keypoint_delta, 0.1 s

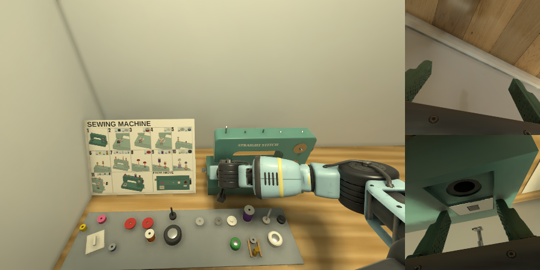R 81 563 491, 0 71 71, -100 1 -1, 65. L -335 1026 -207, -12 99 0, 26 3 -97, 110. Base. Head -15 38. Camera 1398, 0 61 79, 100 0 0

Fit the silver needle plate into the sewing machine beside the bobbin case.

R499502497505500500496500500 L500500500 B500500500
